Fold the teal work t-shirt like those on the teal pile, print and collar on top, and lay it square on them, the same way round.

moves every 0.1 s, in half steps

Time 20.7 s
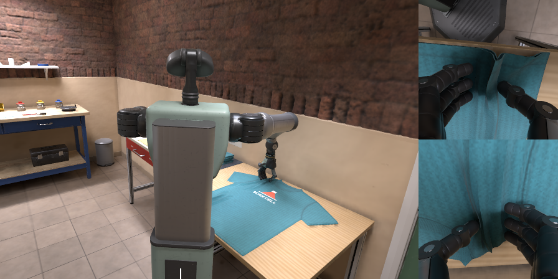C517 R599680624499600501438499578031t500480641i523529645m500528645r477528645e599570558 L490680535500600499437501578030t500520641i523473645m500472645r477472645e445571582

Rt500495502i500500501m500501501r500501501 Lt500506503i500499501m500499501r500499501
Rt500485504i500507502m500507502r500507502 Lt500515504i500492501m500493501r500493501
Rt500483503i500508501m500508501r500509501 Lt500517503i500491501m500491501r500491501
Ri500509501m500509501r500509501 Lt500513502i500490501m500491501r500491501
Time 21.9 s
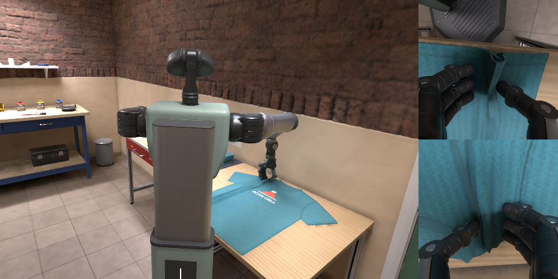C517 R599680624499600501438499578024t500483641i523525645m500525645r477525645e599570558 L490680535500600499437501578023t500516640i523476644m500476644r477476644e445571582

Rt500515495 Lt500487496i500511499m500511499r500511499
Rt500502501i500494500m500495500r500495500 L498502498t500499502i500505500m500505500r500505500
R499500496t500496504i500498501m500498501r500498501 L498502498t500505505i500501502m500502502r500502502
R498502498t500494505i500500502m500500502r500500502 L496502500t500507505m500500502r500500502
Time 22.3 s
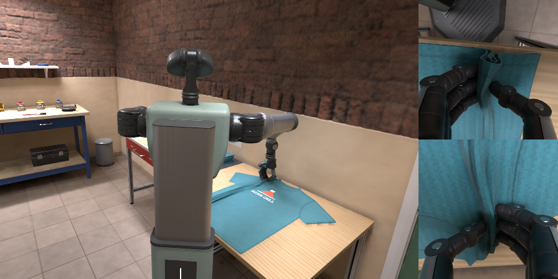C517 R599680624499600501438499578012t500488640i523518644m500518644r477518644e599570558 L490680535500600500437500578011t500511640i523483644m500483644r477483645e446571582

Rt500494504r500501502 L496504500t500506504i500499502m500499502
R499504496
L496504500t500503502
Rt500497501i500502501m500502501r500502501 Lt500503501i500498501m500498501r500498501
Rt500493501i500505501m500505501r500505501 Lt500507501i500495501m500495501r500495501
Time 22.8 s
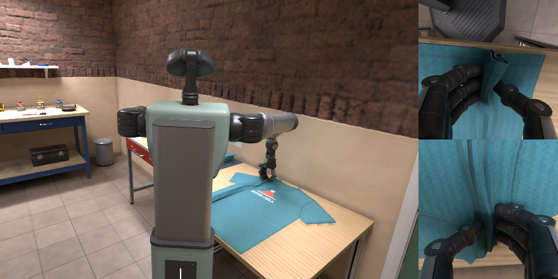C517 R599680624499600501438499578016t500484643i523517645m500518645r477517645e599570558 L490680535500600500437501578015t500516643i523483645m500483645r477483645e446571582

R500504496t500489502i500508502m500508502r500509502 Lt500512501i500491501m500492501r500491501
Rt500488502i500509502m500509502r500509502 Lt500512501i500491501m500491501r500491501
R498504498t500489501i500509501m500509501r500509501 L498504498t500511501i500491501m500491501r500491501
R498504498t500490501i500508501m500508501r500508501 Lt500509502i500492502m500491502r500492502
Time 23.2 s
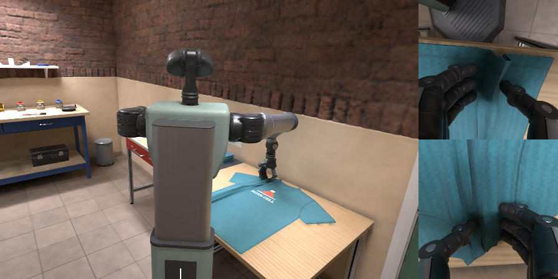C517 R599680624499600501438499578033t500474645i523524646m500524646r477524646e599570558 L489680535500600500437500578033t500526644i523476646m500476646r477476646e446571582

Rt500492501i500507501m500507501r500507501 L498502498t500508502i500493502r500493502
R499504496i500506501r500506501 Li500493502m500493502r500493502
Rt500499500i500502501m500502501r500502501 Lt500498500i500501500m500501500r500501500
R499502496t500511497i500495499m500495499r500495499 Lt500489497i500505499m500505499r500505499
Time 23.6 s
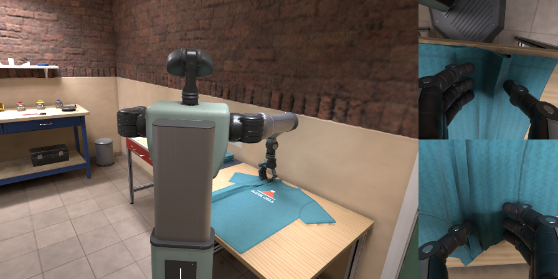C517 R599679624499600501438499578040t500470645i523528646m500528646r477528646e599570558 L489680535500600500437500578040t500530645i523473646m500473647r477473647e445571582

Rt500522493i500489498m500489498r500489498 Lt500478493i500511497m500511497r500512497
R498504498t500530488i500484496m500485496r500484496 L498504500t500471488i500516496m500516496r500516496
Rt500524489i500486496m500486496r500485496 L498502500t500475489i500515496m500515496r500515496
Rt500515495i500489498m500489498r500489498 Lt500486495i500510498m500510498
